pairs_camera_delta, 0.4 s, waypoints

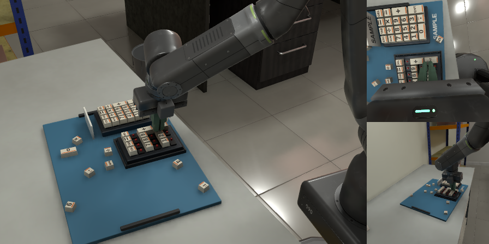R -59 6 1033, -9 62 78, 92 -23 30, 3. Base. Camera 685, -1 -80 -60

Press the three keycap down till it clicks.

position x=+0 y=-2 z=-2 rotation rx=-0.1 ry=+0.4 rz=-0.1 grip=+4 | base forward=+0 left=+0 turn_left=+0.0
